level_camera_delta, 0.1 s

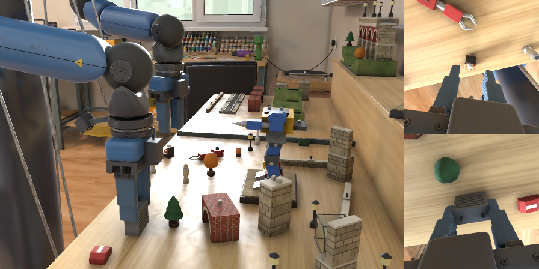R -109 296 585, 0 100 0, -20 0 -98, 47. L -78 255 928, 0 100 0, -61 0 -79, 34. Base. Camera 1138, 0 29 96, 100 0 0

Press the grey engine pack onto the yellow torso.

R500500500500500500490 L494505506500501500500 B500500500
